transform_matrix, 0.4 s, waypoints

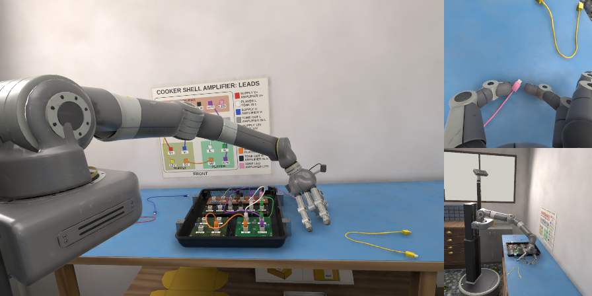R 749 -312 10, -3 -57 -82, -100 -3 5, 22, tips 0 -24 158, 30 122 159, 0 21 160, -30 126 155. Base. Camera -128 -424 437, 85 50 -19, 49 -87 -8
matrix: 0.048 -0.999 -0.025 0.749 -0.822 -0.026 -0.569 -0.312 0.567 0.048 -0.822 0.010; gripper: 0.022; thumb: 0.000 -0.024 0.158; index: 0.030 0.122 0.159; middle: 0.000 0.021 0.160; ring: -0.030 0.126 0.155
base: 0.000 0.000 0.000

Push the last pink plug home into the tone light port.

matrix: 0.041 -0.999 -0.007 0.750 -0.819 -0.030 -0.573 -0.312 0.572 0.029 -0.820 0.008; gripper: 0.008; thumb: 0.000 -0.018 0.158; index: 0.030 0.124 0.157; middle: 0.000 0.013 0.160; ring: -0.030 0.124 0.157
